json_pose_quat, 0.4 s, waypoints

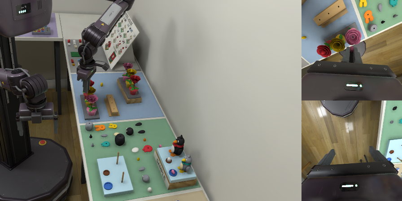R 389 -224 173, 0 0 -100, 71 71 0, 110. L 326 125 157, 0 0 -100, 27 -96 0, 11. Base. Camera 1048 -773 975, -32 74 -59, 85 49 16
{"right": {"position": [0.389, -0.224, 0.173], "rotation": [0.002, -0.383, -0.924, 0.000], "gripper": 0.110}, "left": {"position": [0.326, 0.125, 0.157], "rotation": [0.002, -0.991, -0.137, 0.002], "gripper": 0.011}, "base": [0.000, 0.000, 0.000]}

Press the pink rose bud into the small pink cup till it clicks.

{"left": {"position": [0.339, 0.127, 0.155], "rotation": [0.002, -0.990, -0.138, 0.002], "gripper": 0.000}}
